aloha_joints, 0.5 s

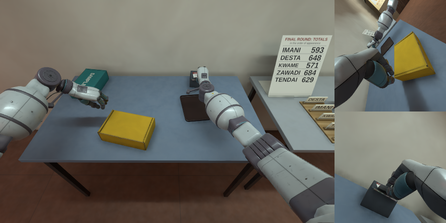R joints 51 24 -32 53 -57 -25 96, 999 -392 109, 71 -22 -67, 64 -18 74, 0, tips 21 48 152, 30 64 154, 6 67 154. L joints 57 38 -41 75 93 -71 -85, 779 229 154, 28 -13 -95, 8 99 -11, 3, tips 22 -46 153, 30 -70 155, 6 -70 154. Torso joints 550. Base. Head -10 47. Camera 133 -14 749, 67 -12 -73, -17 -98 0
[1.000, 0.671, -0.714, 1.304, 1.620, -1.243, -1.480, 0.03, 0.022, -0.046, 0.153, 0.030, -0.070, 0.155, 0.006, -0.070, 0.154, 0.886, 0.410, -0.558, 0.920, -0.992, -0.436, 1.676, 0.00, 0.021, 0.048, 0.152, 0.030, 0.064, 0.154, 0.006, 0.067, 0.154, 0.550, 0.000, 0.000, 0.000, -0.175, 0.821]

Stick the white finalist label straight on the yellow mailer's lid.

[0.999, 0.670, -0.715, 1.298, 1.621, -1.243, -1.485, 0.03, 0.022, -0.046, 0.153, 0.030, -0.070, 0.155, 0.006, -0.070, 0.154, 0.848, 0.524, -0.610, 1.230, -0.639, -0.615, 1.395, 0.00, 0.023, 0.058, 0.149, 0.029, 0.055, 0.151, 0.007, 0.062, 0.152, 0.550, 0.000, 0.000, 0.000, -0.175, 0.821]
